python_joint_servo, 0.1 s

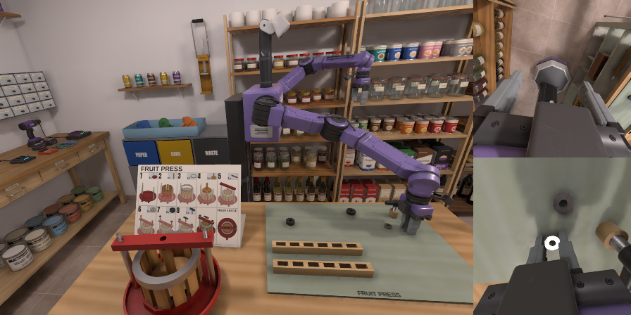R joints 79 -5 -73 44 109 -82 151, 612 -431 22, 0 0 -100, -22 98 0, 23. L joints 131 38 60 85 -23 -110 87, 544 214 368, 0 0 -100, 22 -98 0, 94. Torso joints 836. Base. Camera 199 -1191 625, -25 88 -40, 97 24 -7
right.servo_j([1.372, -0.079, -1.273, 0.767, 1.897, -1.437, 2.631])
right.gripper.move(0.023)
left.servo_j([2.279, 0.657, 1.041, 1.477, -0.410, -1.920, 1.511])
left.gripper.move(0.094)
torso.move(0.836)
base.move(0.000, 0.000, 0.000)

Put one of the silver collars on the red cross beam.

right.servo_j([1.408, -0.111, -1.267, 0.841, 1.896, -1.453, 2.599])
right.gripper.move(0.013)
left.servo_j([2.279, 0.659, 1.041, 1.479, -0.410, -1.919, 1.511])
